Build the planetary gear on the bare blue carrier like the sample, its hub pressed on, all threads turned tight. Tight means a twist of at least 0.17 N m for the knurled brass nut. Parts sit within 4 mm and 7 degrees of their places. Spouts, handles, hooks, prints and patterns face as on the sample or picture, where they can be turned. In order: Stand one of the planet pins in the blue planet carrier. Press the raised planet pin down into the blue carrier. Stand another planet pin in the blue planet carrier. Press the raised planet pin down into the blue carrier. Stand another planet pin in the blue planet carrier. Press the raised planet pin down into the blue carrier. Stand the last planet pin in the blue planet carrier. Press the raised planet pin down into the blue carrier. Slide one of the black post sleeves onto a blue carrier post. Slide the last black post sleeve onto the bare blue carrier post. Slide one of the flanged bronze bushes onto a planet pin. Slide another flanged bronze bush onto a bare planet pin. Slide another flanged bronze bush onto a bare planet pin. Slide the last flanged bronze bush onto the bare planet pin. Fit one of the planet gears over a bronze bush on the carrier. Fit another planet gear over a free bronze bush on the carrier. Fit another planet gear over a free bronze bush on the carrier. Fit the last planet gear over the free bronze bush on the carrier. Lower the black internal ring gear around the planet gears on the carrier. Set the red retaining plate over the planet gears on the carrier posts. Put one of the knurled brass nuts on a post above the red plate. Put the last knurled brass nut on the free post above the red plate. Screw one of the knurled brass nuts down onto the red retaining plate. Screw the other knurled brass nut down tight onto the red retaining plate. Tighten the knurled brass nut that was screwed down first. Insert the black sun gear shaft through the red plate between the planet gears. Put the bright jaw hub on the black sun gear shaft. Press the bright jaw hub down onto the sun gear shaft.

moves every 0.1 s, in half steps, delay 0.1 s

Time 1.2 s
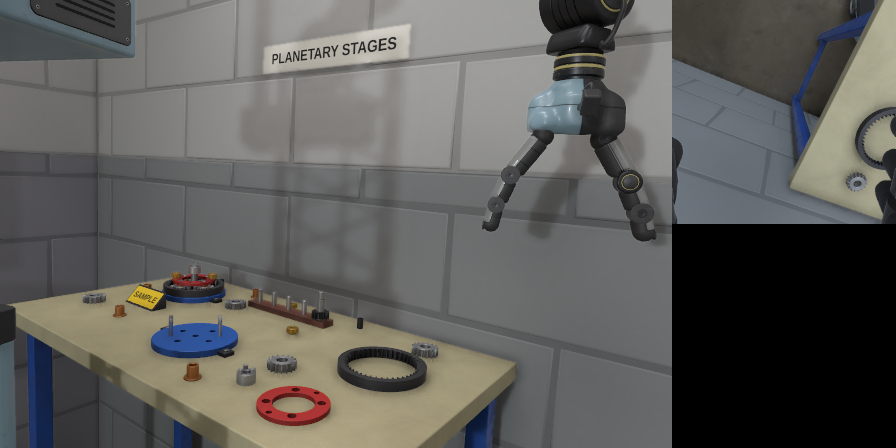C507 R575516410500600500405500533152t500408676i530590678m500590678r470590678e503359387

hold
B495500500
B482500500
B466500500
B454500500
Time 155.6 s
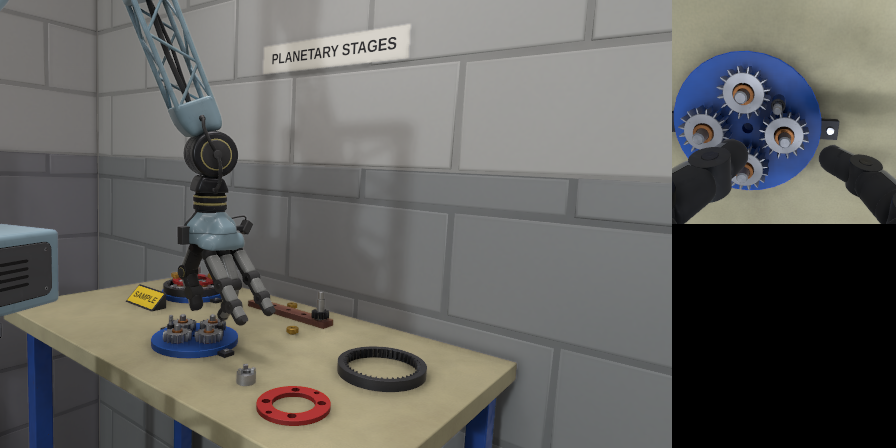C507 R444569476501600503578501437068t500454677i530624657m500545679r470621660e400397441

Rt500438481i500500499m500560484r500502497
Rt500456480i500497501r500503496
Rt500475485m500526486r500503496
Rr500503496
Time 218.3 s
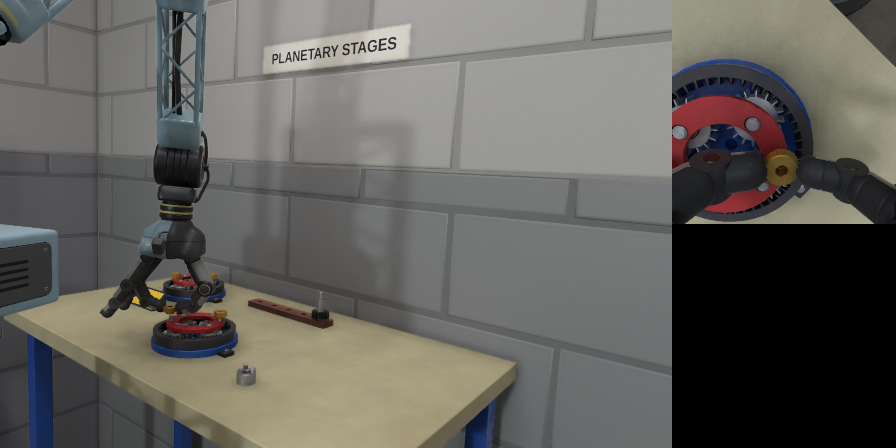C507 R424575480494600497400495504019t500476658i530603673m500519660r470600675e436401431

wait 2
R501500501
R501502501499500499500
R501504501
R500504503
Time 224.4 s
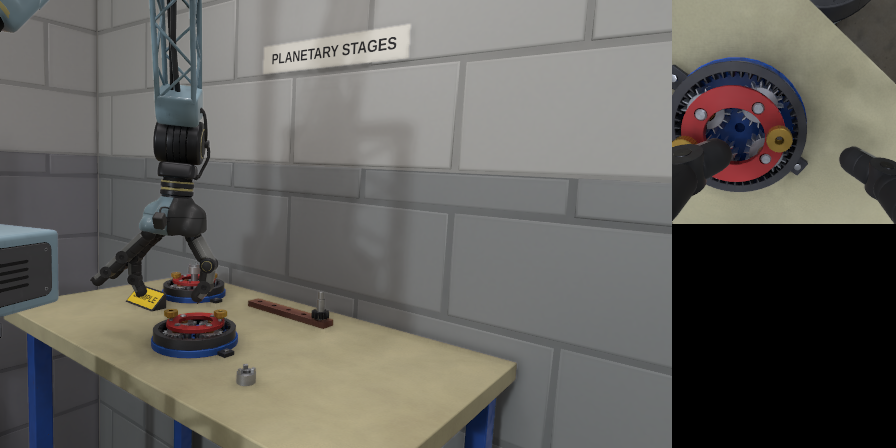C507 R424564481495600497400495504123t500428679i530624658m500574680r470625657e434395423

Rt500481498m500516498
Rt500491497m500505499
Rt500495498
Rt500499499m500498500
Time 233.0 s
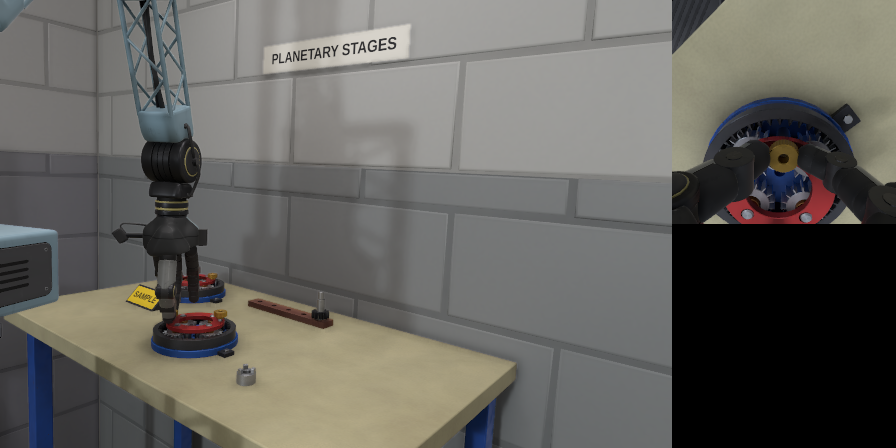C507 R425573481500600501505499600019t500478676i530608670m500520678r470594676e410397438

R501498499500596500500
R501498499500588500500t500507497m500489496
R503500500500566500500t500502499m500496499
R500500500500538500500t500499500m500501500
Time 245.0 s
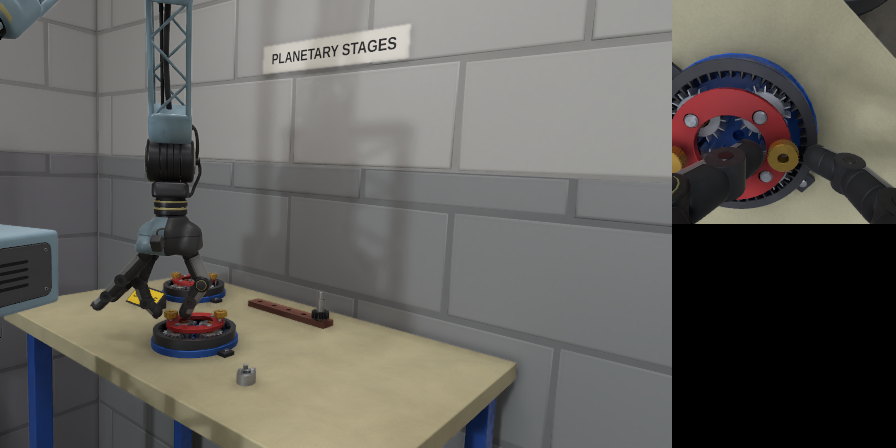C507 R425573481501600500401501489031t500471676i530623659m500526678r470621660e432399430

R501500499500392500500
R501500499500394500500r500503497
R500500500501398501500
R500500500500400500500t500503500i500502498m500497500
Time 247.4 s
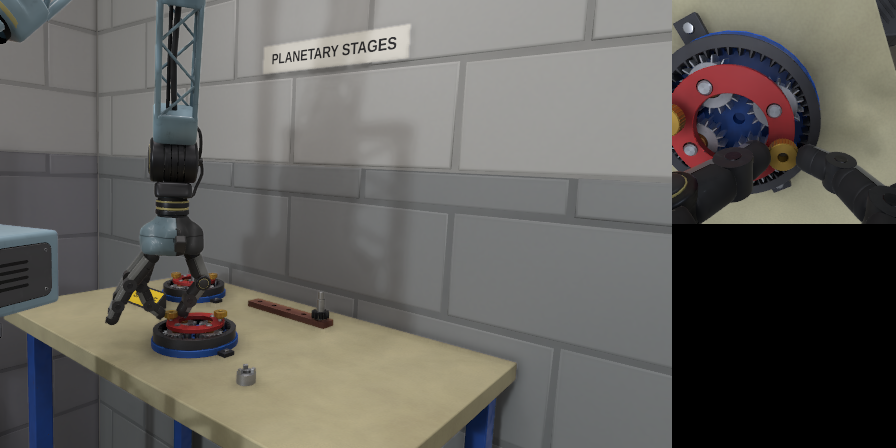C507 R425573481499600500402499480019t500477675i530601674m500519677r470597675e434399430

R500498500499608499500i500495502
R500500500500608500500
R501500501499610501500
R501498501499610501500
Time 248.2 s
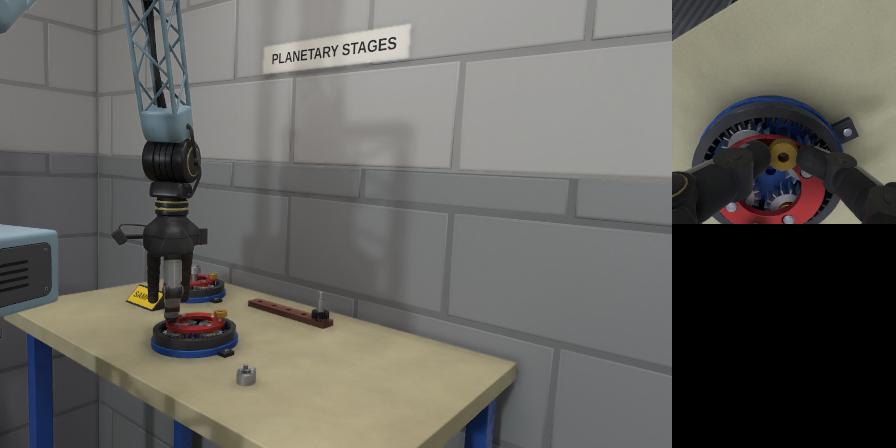C507 R425573481500600501485499599019t500478675i530595676m500519678r470595676e413397436

R501500499500608500500
R501500499500602500500
R501500499500588500500t500505498m500492497
R501500499499562499500t500501500m500498500
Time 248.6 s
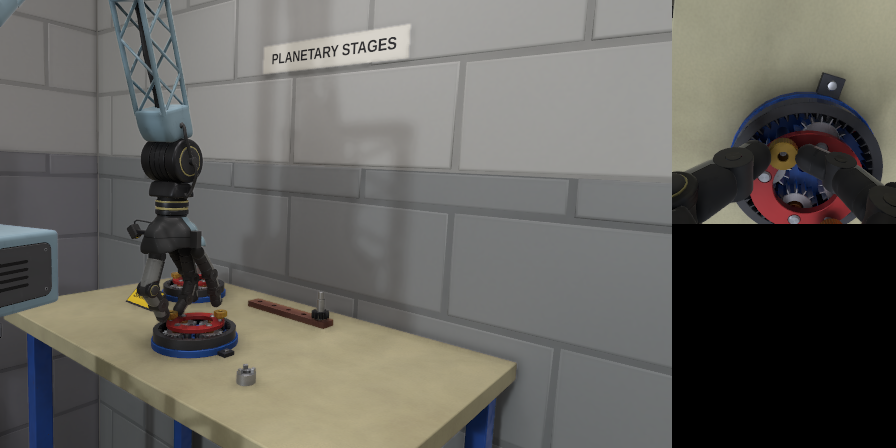C507 R425573481500600501558499581019t500478675i530595676m500519678r470595676e405397439

R501498499499530499500t500499500m500501500
R500500500500498500500
R500500500500466500500t500499500m500501500
R500500500500432500500
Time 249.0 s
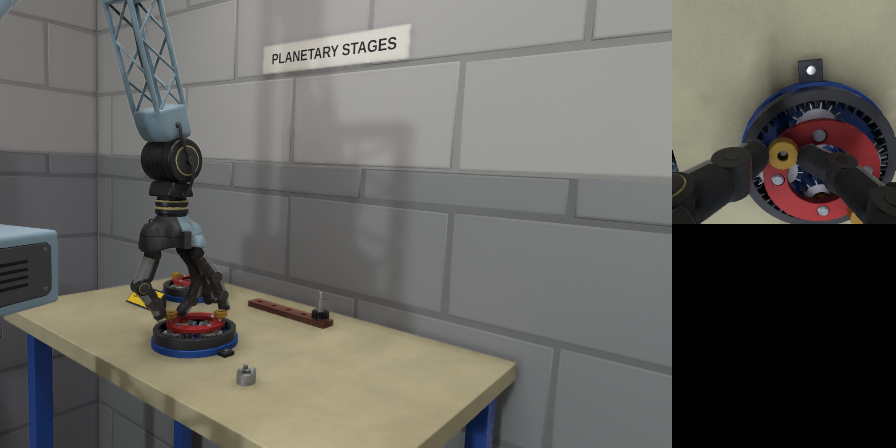C507 R425573481500600500570499571022t500476676i530595676m500521678r470595676e404397440

R500500500500408500500t500496500m500504500
R500500500500396500500
R500500500500392500500i500502499r500502499
R500500500500392500500t500499500i500515492m500502500r500515492
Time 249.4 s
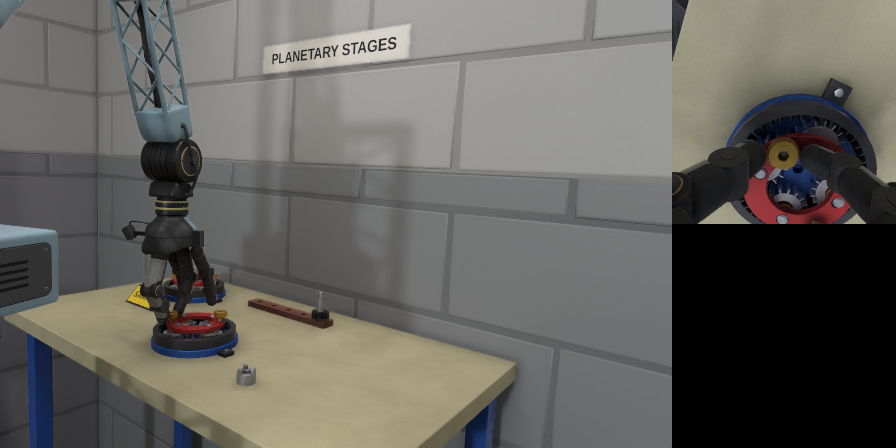C507 R425573481500600500520500598027t500473676i530595676m500524678r470595676e410397438

R500500500500392500500i500517491r500517491
R500500500500390500500i500516490r500516490
R499500499500390500500i500515489r500515489
R500500497500392500500i500512490r500513490
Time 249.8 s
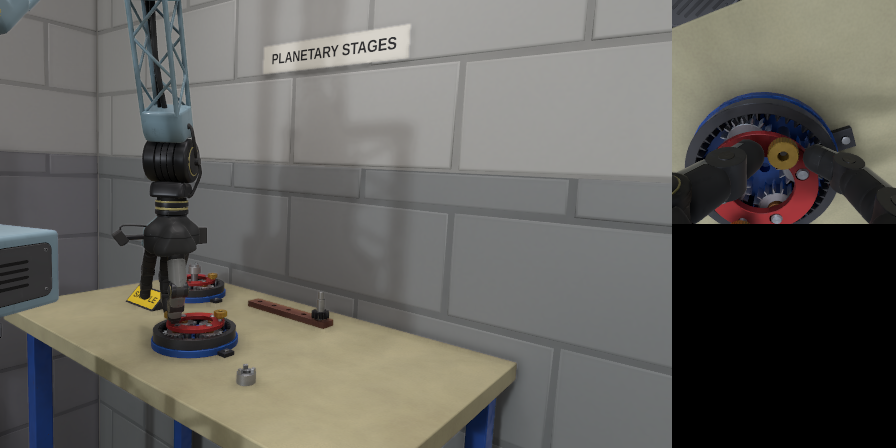C507 R425573481500600500435500576030t500472676i530613666m500526678r470612666e422397434

R500500500500392500500i500509493
R500500500500392500500i500505496r500505496e546508485
R500500500500392500500
R499500499500392500500
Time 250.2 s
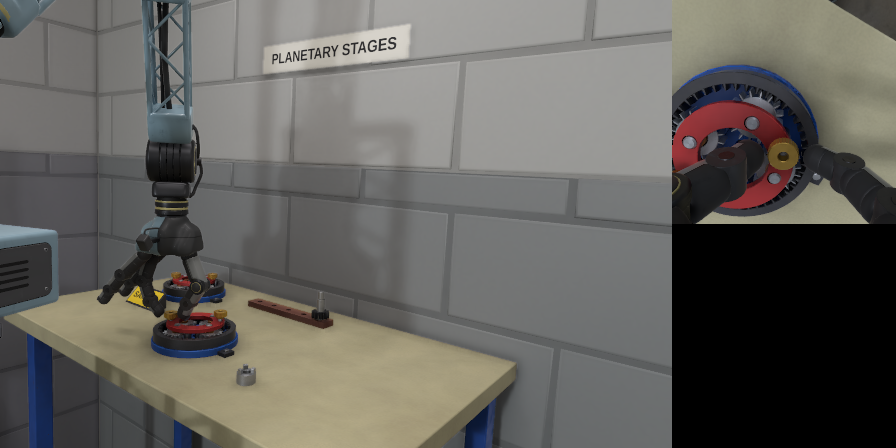C507 R425573481500600500400500505030t500472676i530624657m500526678r470624658e432399430

R501500499500392500500
R501500499500392500500
R500500500500392500500
R500500500500394500500
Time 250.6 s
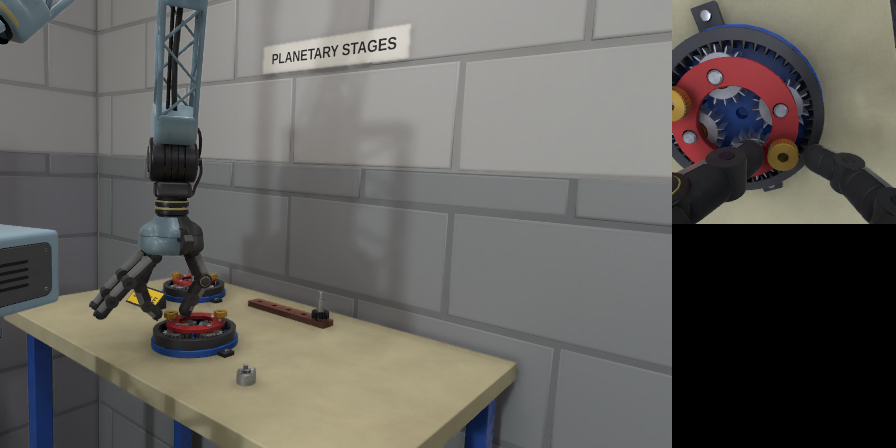C507 R425573480500600500427500432030t500472676i530624657m500526678r470624657e444402426

R500500500500396500500t500502500m500498500
R501500499500400500500t500505500m500495500
R500500500500410500500
R500500500500436500500t500505500m500495500
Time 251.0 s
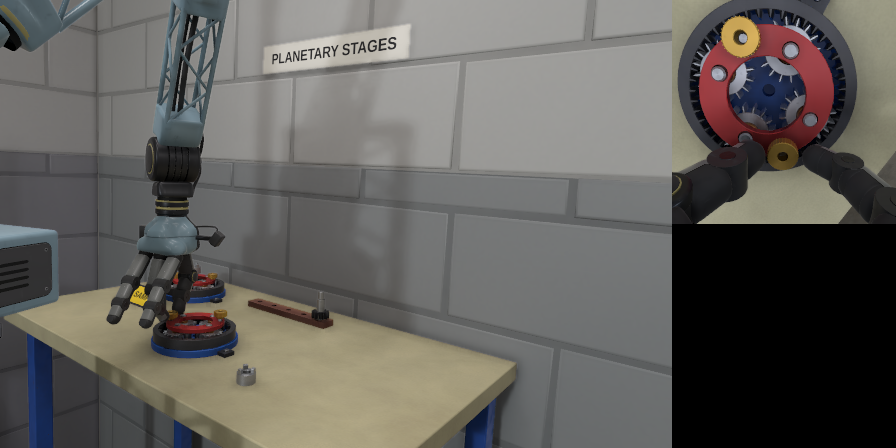C507 R425573480500600499493499400025t500475676i530624657m500523678r470624657e454407423

R500500500500466500500t500499500m500495500
R500500500500498500500t500499500m500499500
R500500500500530500500t500504499i500499501m500495498r500499501
R500500500500564500500t500509497i500493506m500490496r500493506
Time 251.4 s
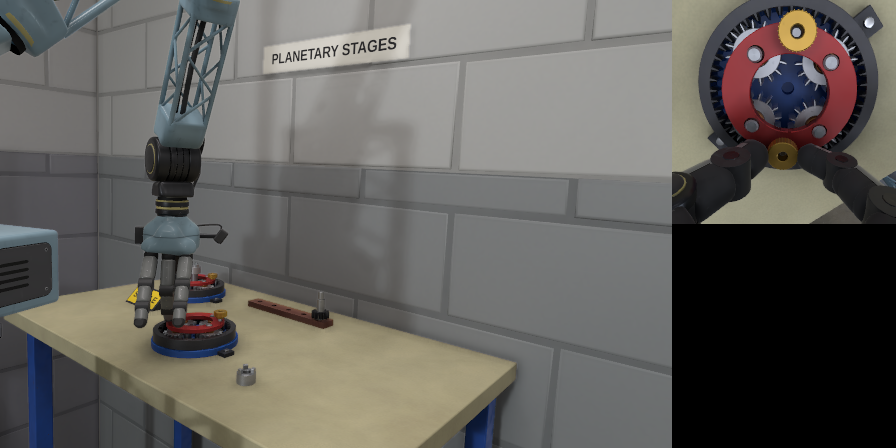C507 R425573480500600499511499401022t500475676i530624657m500520679r470624657e455408422

R497500500501588501500t500512496m500486494
R499500499501600501500t500510497i500492506r500492506
R500500500500604500500t500510497i500492506m500486495r500492506
R499500501499608501500i500492506r500492506
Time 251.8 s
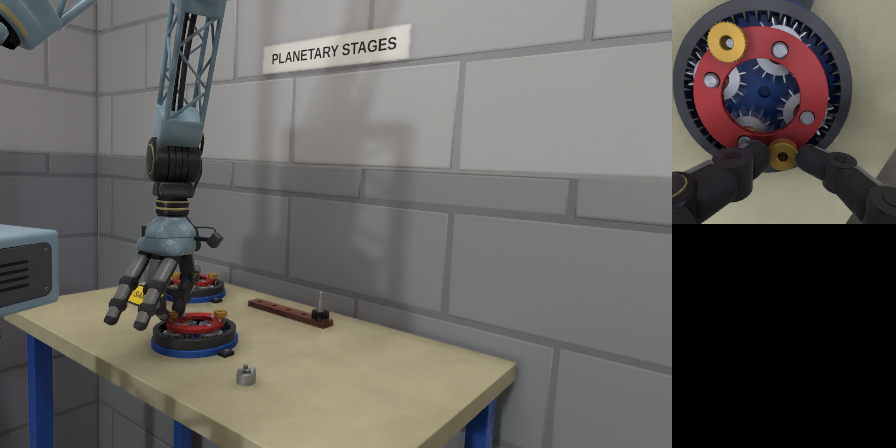C507 R425573480499600500449500414019t500477676i530616664m500519677r470616664e445403426

R499498501499608501500i500492505r500492505
R500500500500608500500i500492505r500492505
R499500501500610500500i500492505r500492505
R499500501500610500500i500492505r500492505
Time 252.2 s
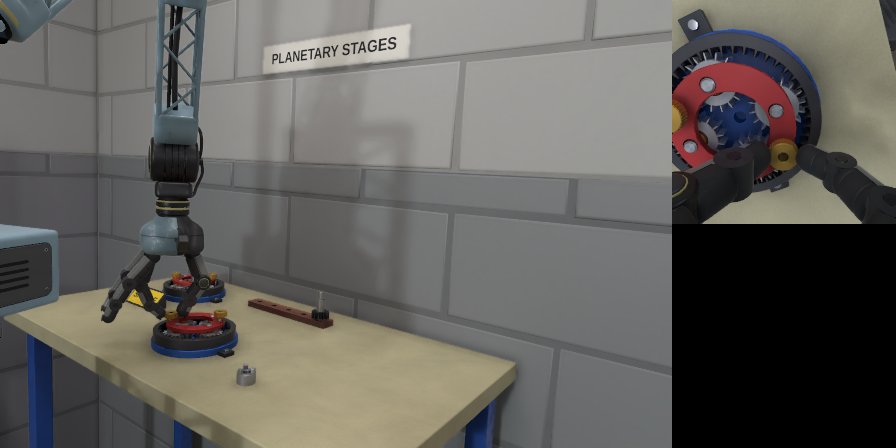C507 R425573481499600501403500476019t500478676i530607670m500519678r470606670e434399430

R501500501499608501500i500492504r500493504
R501500501499608501500
R501500501500610500500i500496502
R500500500500610500500i500496502r500498501
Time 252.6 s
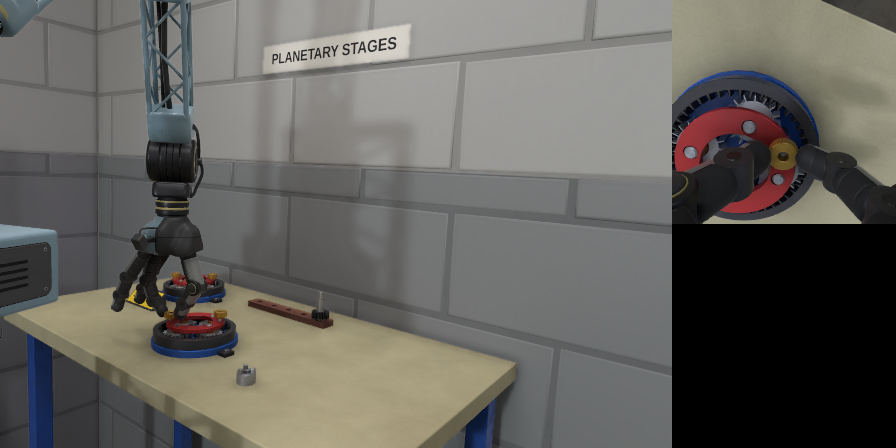C507 R425573481499600500416499554019t500478676i530598675m500519678r470599675e423397433

R500500500500608500500
R501500501500608500500
R501500501500608500500
R501500499499610501500
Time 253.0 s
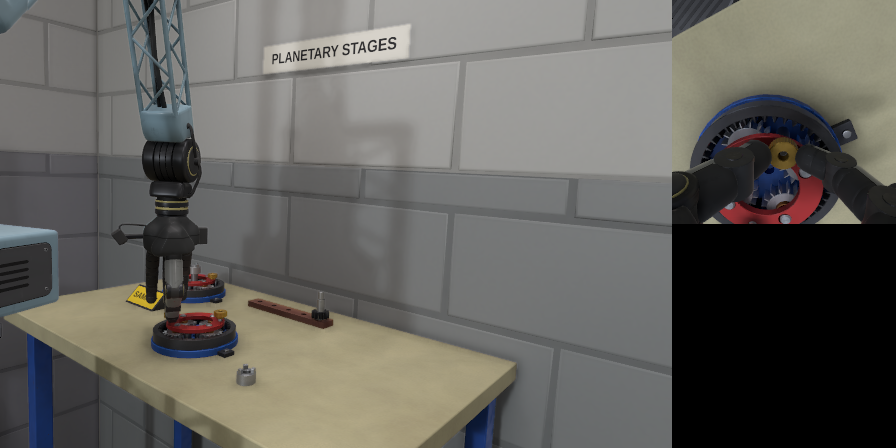C507 R425573481500600501481499598018t500478676i530595676m500519678r470598675e413396436

R501500499499608501500
R501500499500602500500
R500502500499592499500
R500502500499568499500
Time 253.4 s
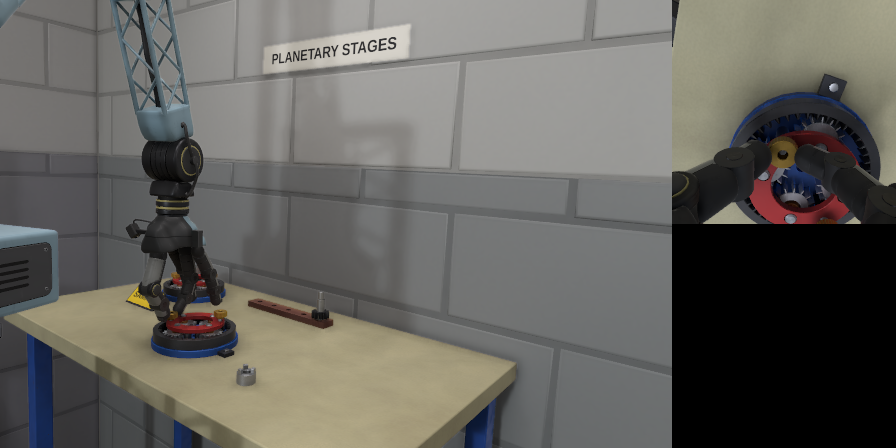C507 R425572481500600501548499588017t500478676i530595677m500518677r470598675e407396438

R500502500500542500500
R501502499500518500500
Rt500506498i500501499m500491497
R500502500t500504499i500506497m500495499r500503498
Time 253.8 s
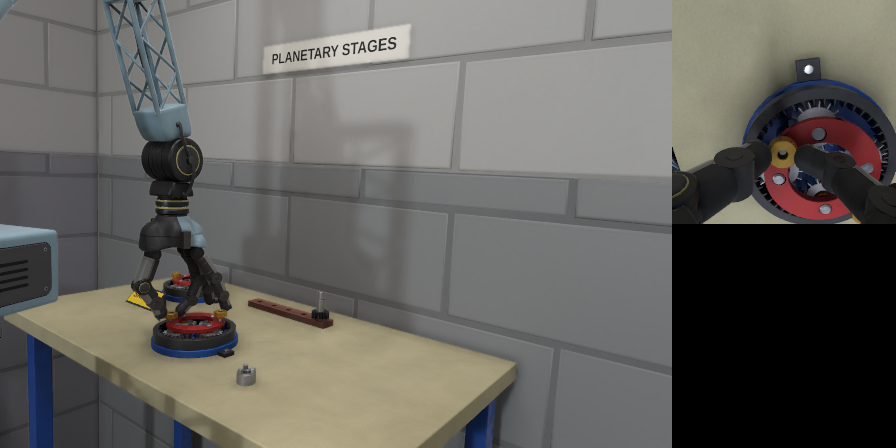C507 R425572481500600500576500565017t500478676i530595677m500518677r470598675e402397440

Ri500510495r500507496
R500502500500494500500t500503499i500506497m500496499r500505497
R500502500500484500500t500501499i500497501m500498499r500499501
R500502500499466501500t500500499i500493503m500500499r500495503
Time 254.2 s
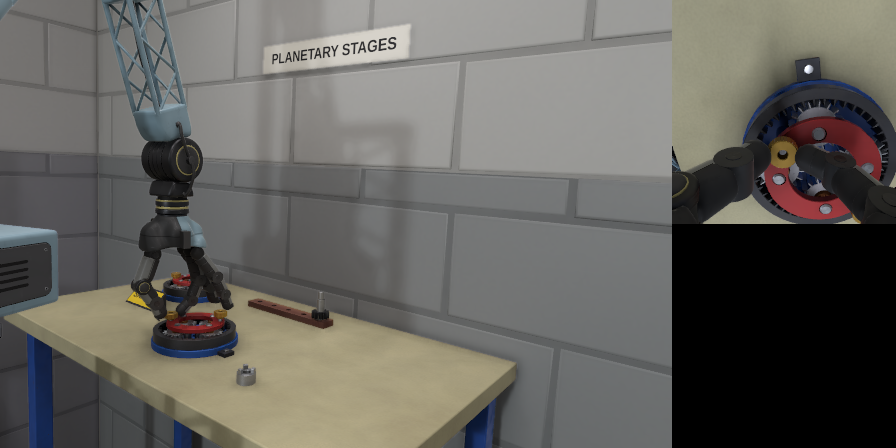C507 R425572481500600500575500566018t500477676i530602673m500519678r470603673e402397440

R500502500499436501500t500499500i500494503
R500502500500412500500m500501500
R500500500500398500500t500499500
R499500499500392500500t500497500m500503500
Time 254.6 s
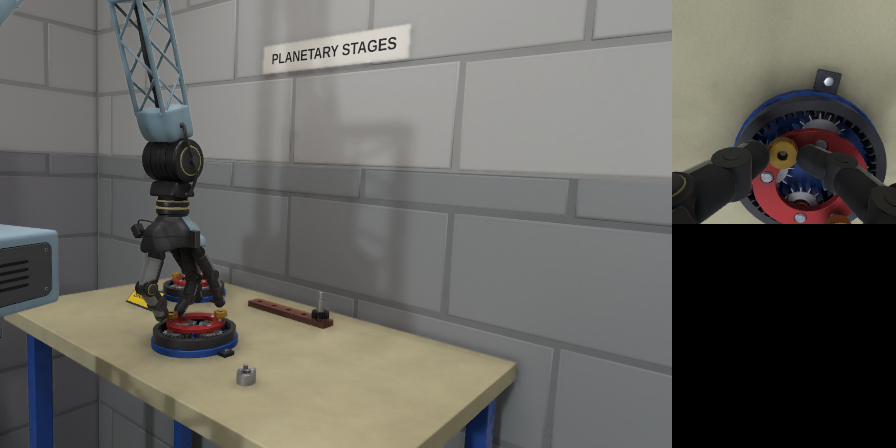C507 R425573481500600499542500591021t500476676i530596676m500520677r470598675e407397439

R500500500500390500500t500495500m500504500
R499500499500390500500t500496500
R500500500500390500500t500498500i500512494m500503500r500511494
R500500500500390500500i500519489r500515491
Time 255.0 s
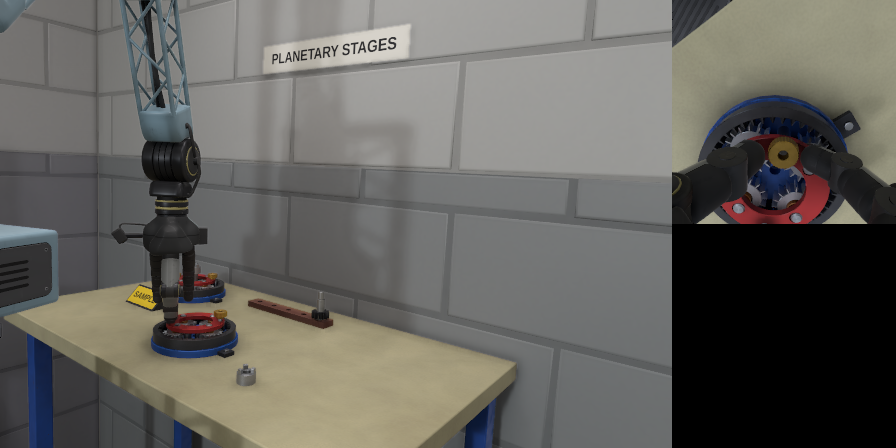C507 R425573481501600500455501589029t500472676i530595676m500524678r470598675e418397435

R500500500500392500500i500522486r500515490
R499500499500392500500i500516489r500512491
R500500500500392500500i500511491r500512490
R501500499500392500500i500506495r500510492
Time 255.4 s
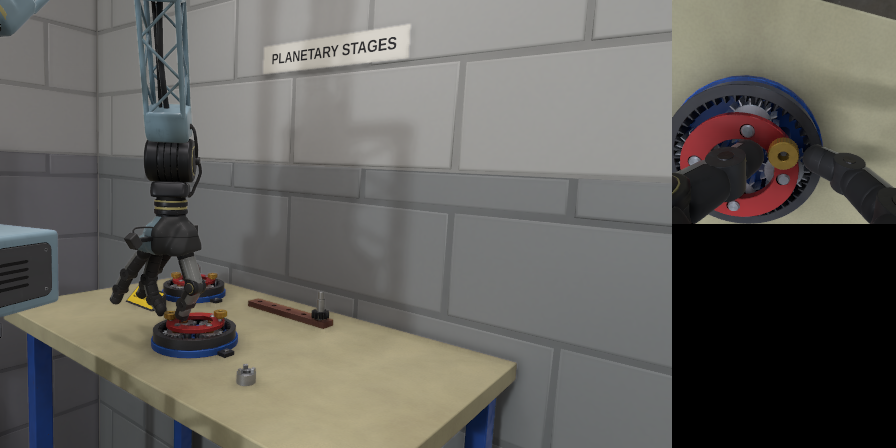C507 R425573481501600500404501529031t500472676i530619662m500525678r470616664e428398432

R501500499500392500500i500504496
R499500499500392500500
R500500500500394500500
R500500500500396500500
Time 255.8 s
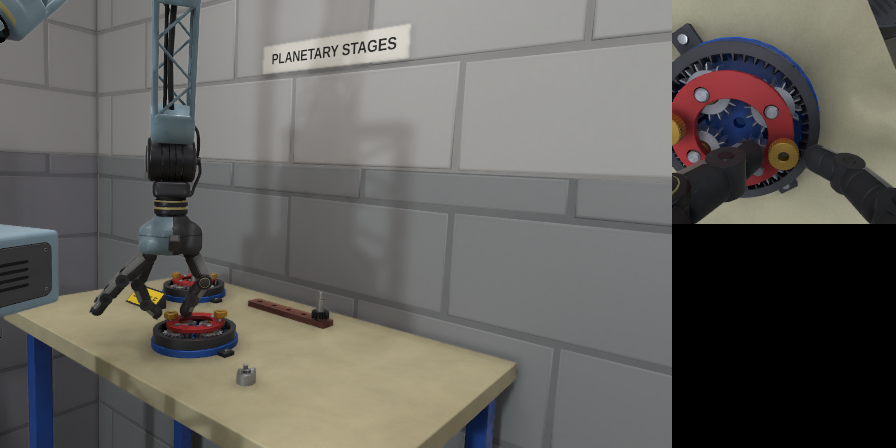C507 R425573481501600500413501451031t500472676i530624657m500526678r470624657e439401428

R501500499500398500500i500501500
R501500499500400500500t500501500
R500500500500402500500t500504500m500497500
R501500501500404500500t500505500m500496500
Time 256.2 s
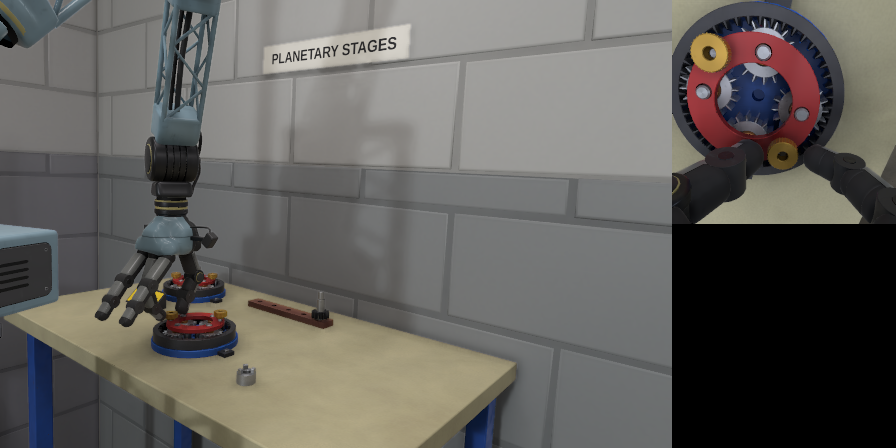C507 R425573480500600500469500405030t500472676i530626656m500525678r470624657e451405424

R500500500500426500500t500505500
R500500500501452501500t500505500m500496500
R499500499501486501500t500505500m500496500
R501500499500518500500t500499500
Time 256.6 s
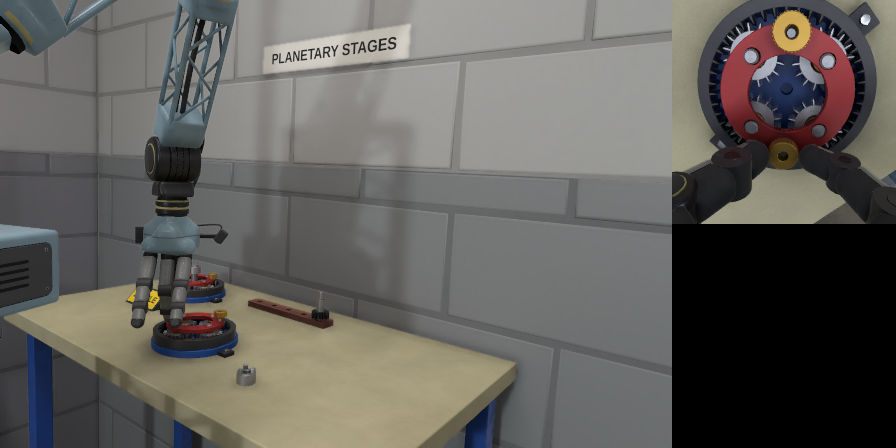C507 R425573481499600500517501401021t500477676i530625657m500521678r470624657e457408421

R499500499500552500500t500503499i500499500m500497499
R499502499500580500500t500507497i500496503m500493497r500494505
R499500499500596500500t500511496i500493506m500488495r500493506
R500500500499600501500i500493506r500492506
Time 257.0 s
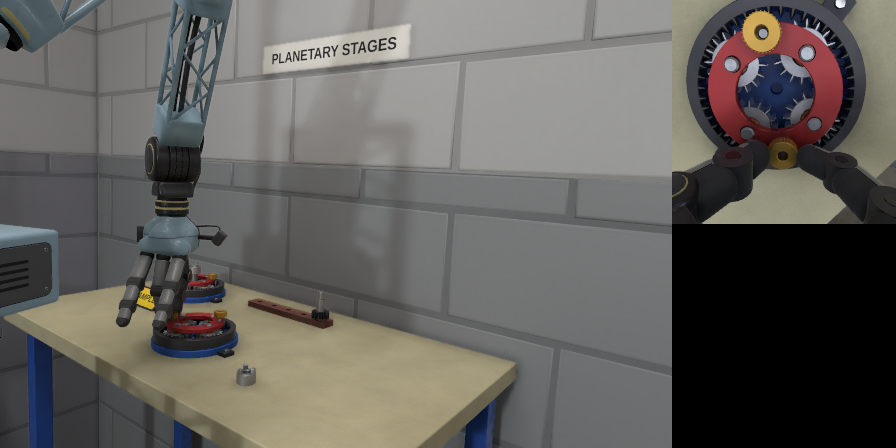C507 R425573480500600501483501402019t500477676i530621661m500519677r470623658e451406423

R499500501499600501500i500494505m500488496r500492506
R499500501500602500500i500495504r500492506
R499500501500604500500i500496503r500492505
R500500500500606500500i500497502r500492505
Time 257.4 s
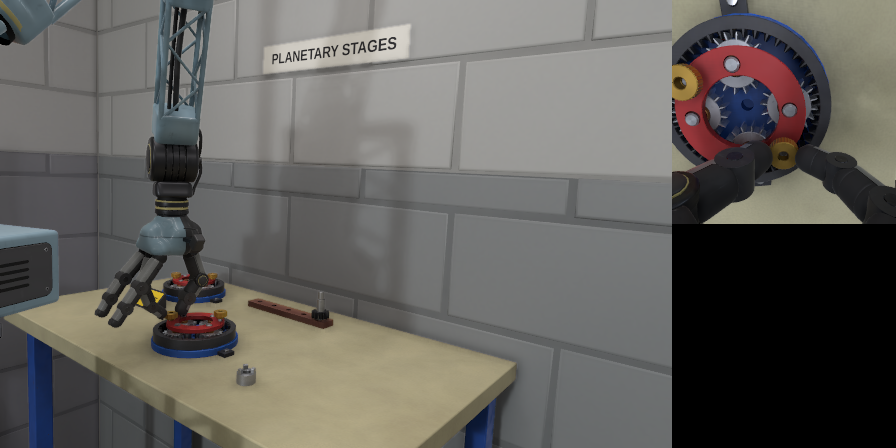C507 R425573481500600501415501447017t500479675i530611668m500519677r470612667e437400428

R500502500499608501500t500507498m500491497r500492505
R500500500499610501500t500504499i500501499m500496499r500492505
R500500500500610500500i500504497r500498501
R500502500500610500500r500503498
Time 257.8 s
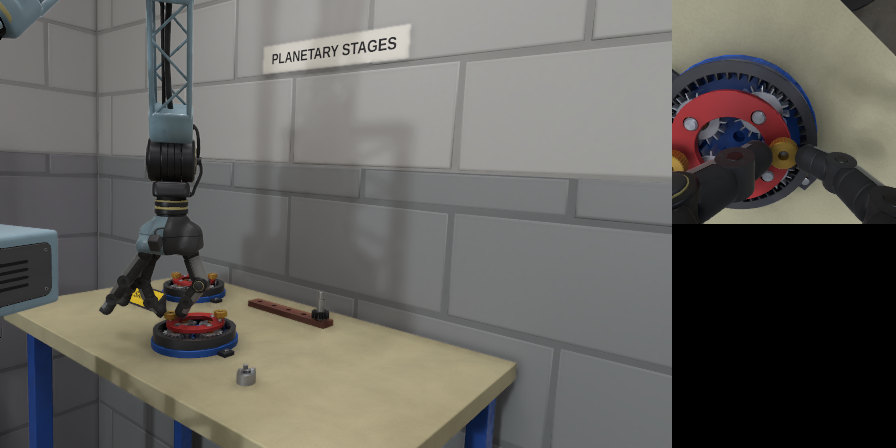C507 R425572481500600500403500525018t500479675i530609669m500520677r470602673e427398432

R499502501500608500500i500502498m500494498r500506496
R501500501499608501500t500504499i500501499r500506497
R501500501499608501500i500499500r500504498
R501502501500610500500i500498501r500502499
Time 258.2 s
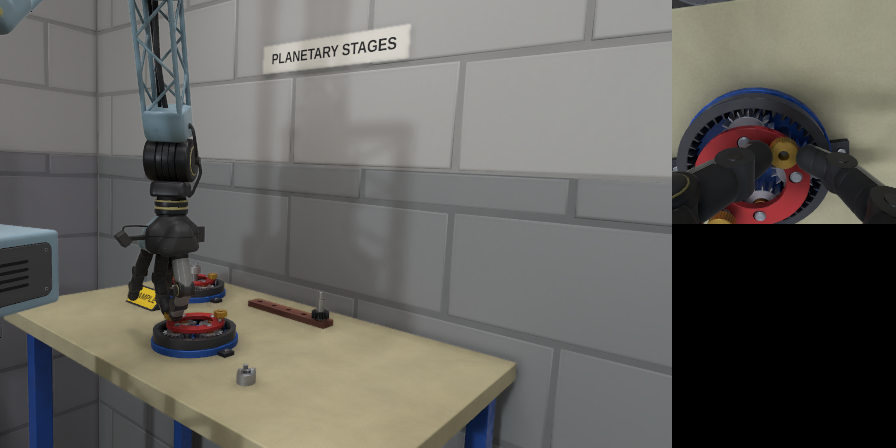C507 R425572481500600500451500587018t500479675i530612667m500520677r470609669e418397435

R501500501500610500500
R500500500500608500500
R503502500500606500500
R500502500500600500500
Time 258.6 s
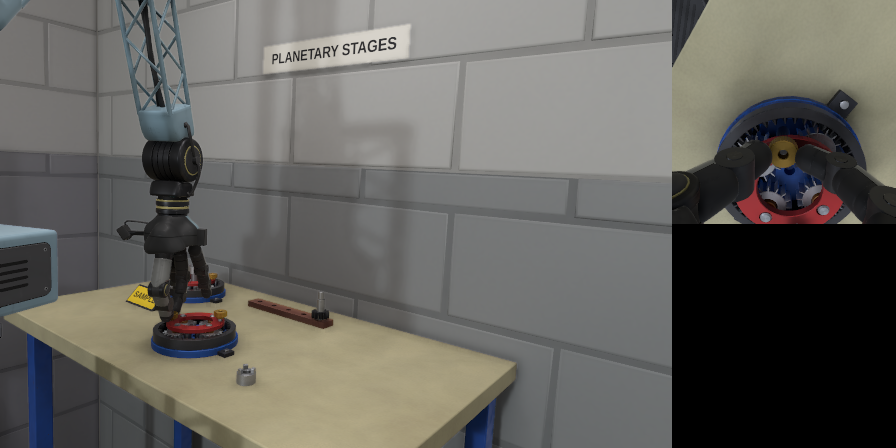C507 R425572481500600500528500596017t500478676i530610668m500519677r470610669e409396438

R500502500500582500500t500502499m500498499
R501502499500556500500t500501500m500500501
Rt500499500m500501500
R500500500499492499500
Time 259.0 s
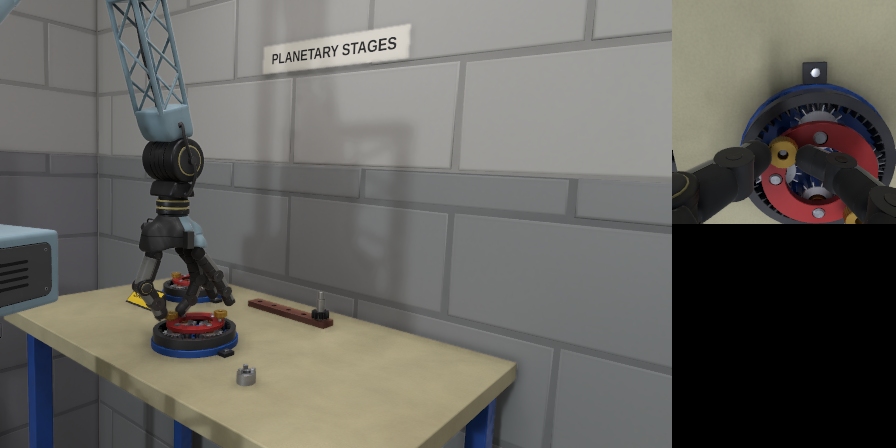C507 R425572481500600500573500568019t500478676i530610668m500520678r470610669e404397439

R500502500499458499500t500499500m500501500
R499502501500428500500t500499500m500501500
R500500500500406500500t500495500m500505500
R501500499500394500500
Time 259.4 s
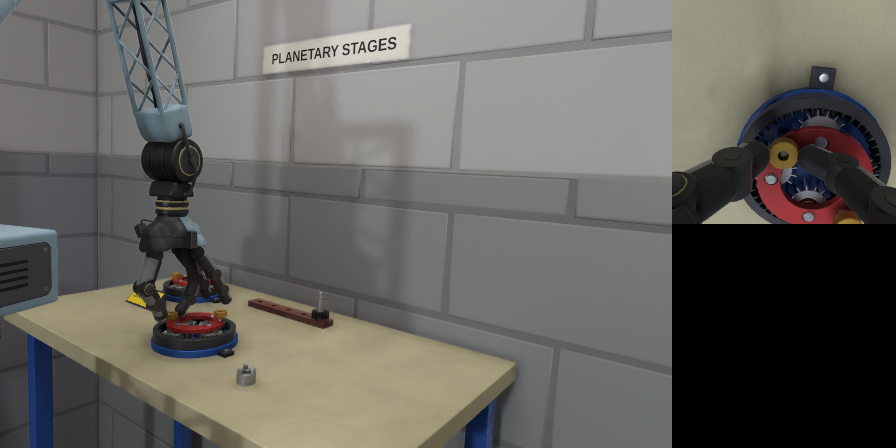C507 R425573481500600500544500590022t500476676i530610668m500521678r470610669e408397438

R500500500500390500500i500501499m500503500r500501499
R500500500500390500500i500507495r500508495
R500500500500392500500i500511492r500511492
R499500499500392500500i500510492m500501501r500511492
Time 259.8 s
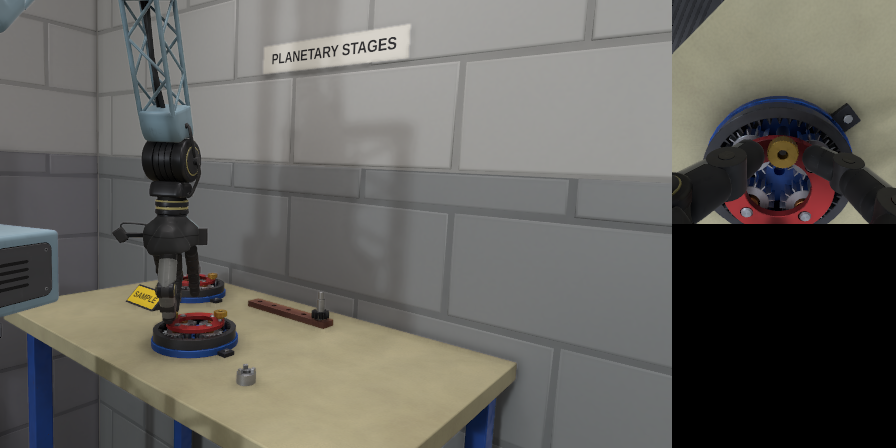C507 R425573481501600500466500594030t500472676i530614665m500525677r470614666e417397435

R499500499500392500500i500508494r500507494
R500500500500392500500i500505496r500504496
R500500500500392500500r500503497
R500500500500392500500r500505496
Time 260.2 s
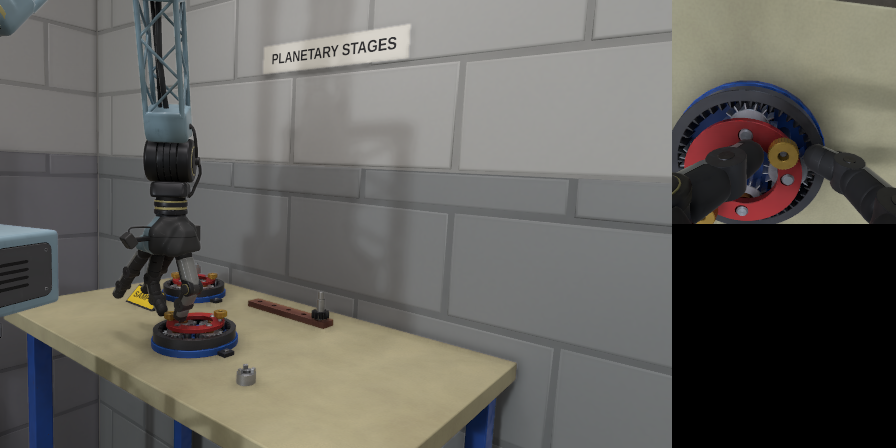C507 R425573481501600500409501541031t500472676i530624657m500526678r470620661e427398432

R500500497500390500500i500503498
R500500500500390500500
R500500500500392500500i500502498r500501499
R500500500500396500500i500501499e547514484
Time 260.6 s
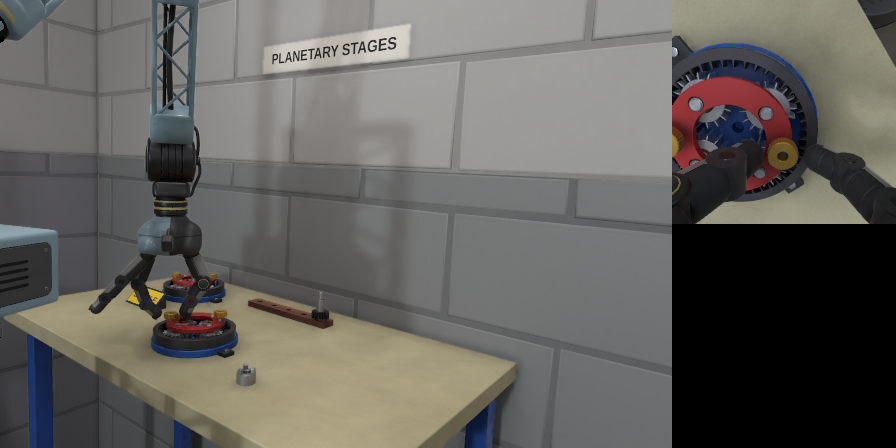C507 R425573481501600500408501462031t500472676i530624657m500526678r470625657e439401428

R501500499500398500500
R500500500500400500500
R501500499500400500500t500503500m500497500
R501500499500402500500t500505500m500494500
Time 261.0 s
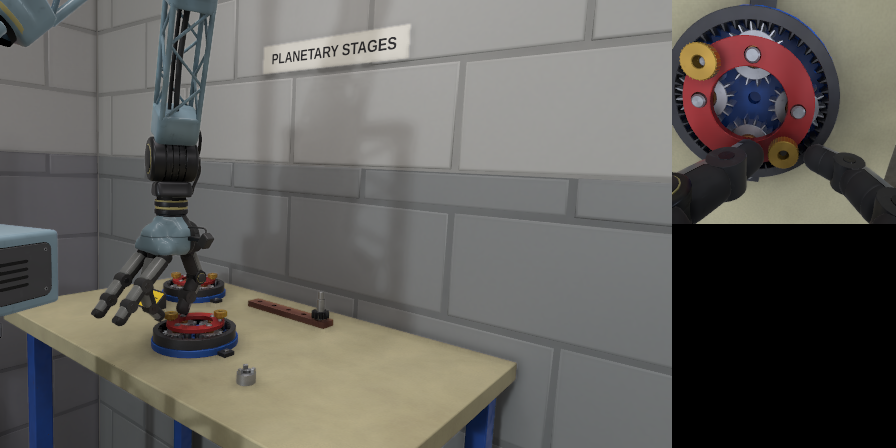C507 R425573480500600500459500409031t500472676i530625657m500526678r470625657e449405424

R500500500500412500500t500505500
R500500500500436500500t500505500m500494500
R500500500500462500500t500505500m500494500
R499500499501482501500t500501499m500498499
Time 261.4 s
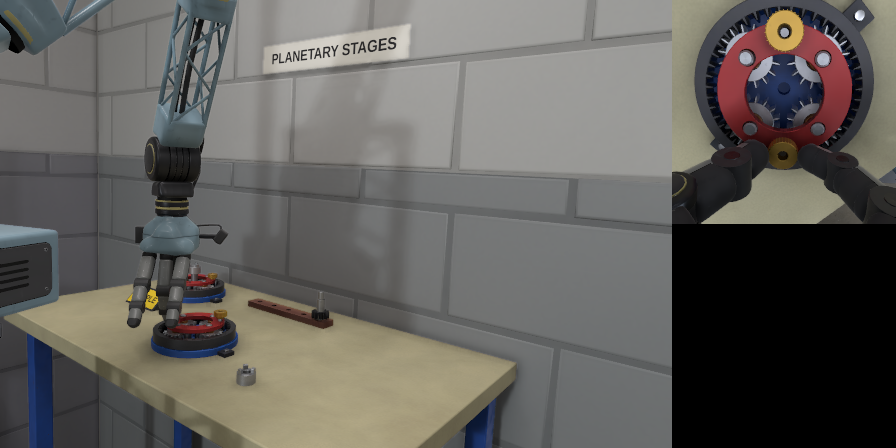C507 R425573480500600500515500401021t500477676i530625657m500520679r470625657e456408422

Rt500504498i500498502m500493497r500498502
R500500500t500507497i500493506m500487495r500494505
Rt500510496i500493506m500485494r500493506
Ri500492506r500493506
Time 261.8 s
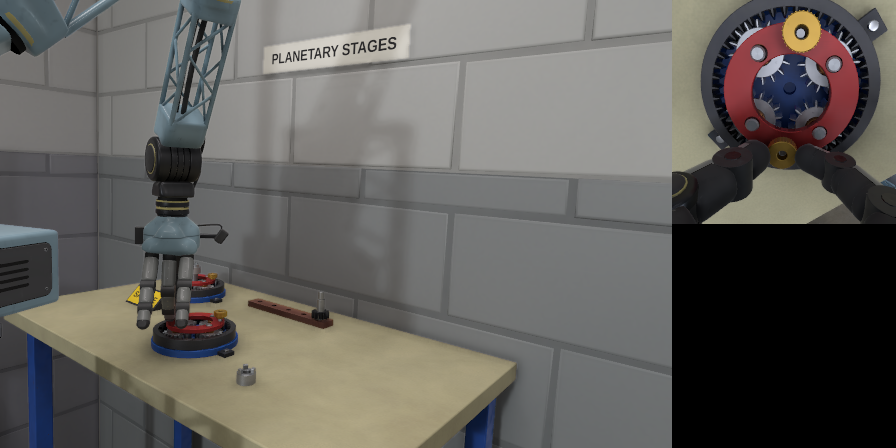C507 R425573480499600500519500402018t500478675i530621660m500518678r470621660e457408421

Rt500509497i500492506r500492506
R500502500499510499500t500504499i500492506m500492497r500492506
R500502500499524499500t500503500i500492505m500494498r500496503
R500502500497550500500i500495503r500498501
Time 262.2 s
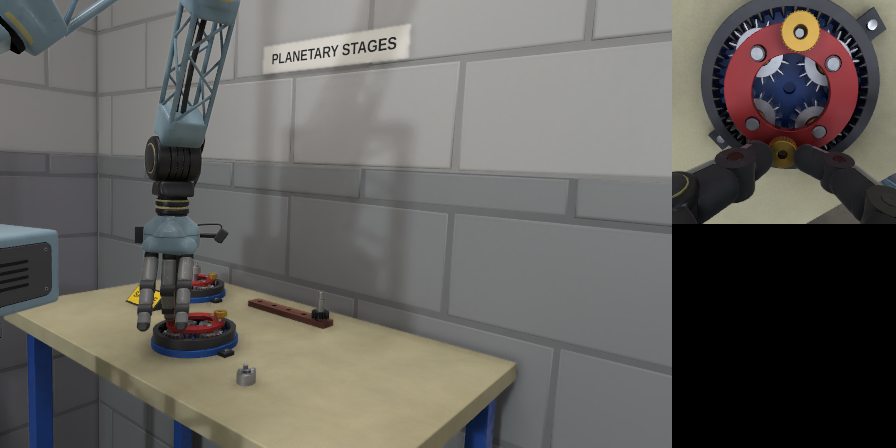C507 R425572480500600500517500401015t500479675i530613667m500518677r470613666e457408421

R500502500499578501500
R499502501500596500500i500501499r500501499
R500502500500604500500i500502499r500499500
R500504500500606500500
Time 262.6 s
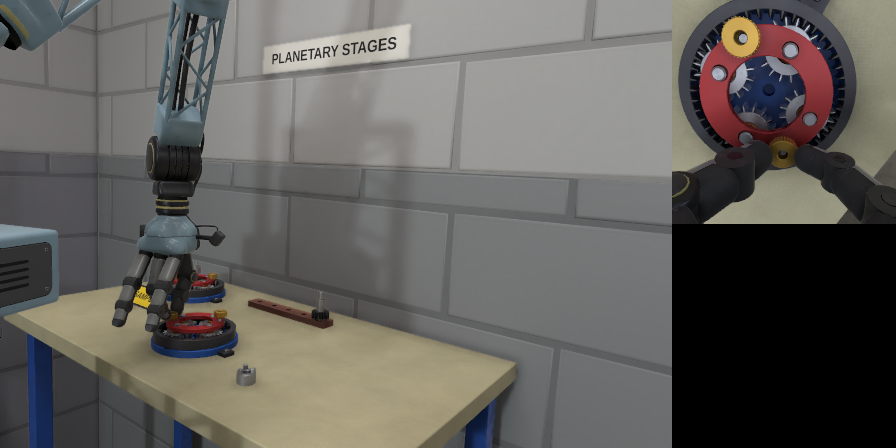C507 R425572480500600500459500409016t500479675i530608669m500518677r470611667e446403425

R500502500499606501500
R500502500499608501500
R500502500500610500500
R500502500500610500500
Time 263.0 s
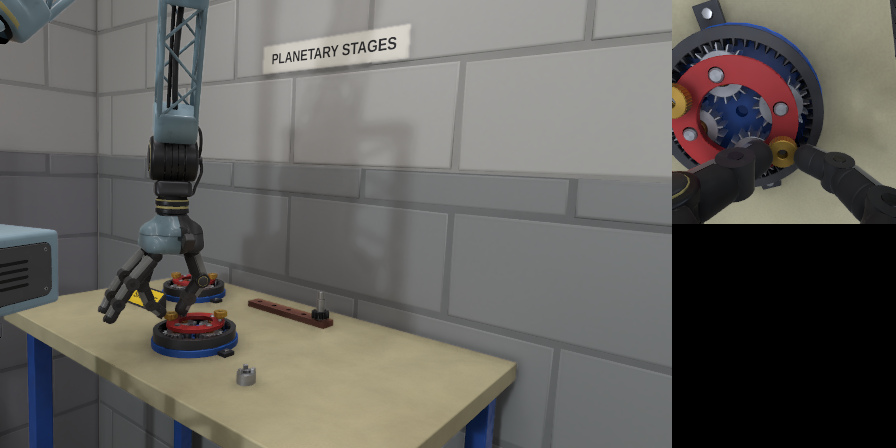C507 R425572481499600500406499465016t500479675i530610668m500518677r470610668e435399429

R500502500500610500500
R501502501499610501500
R501502501499612501500
R500502500500612500500
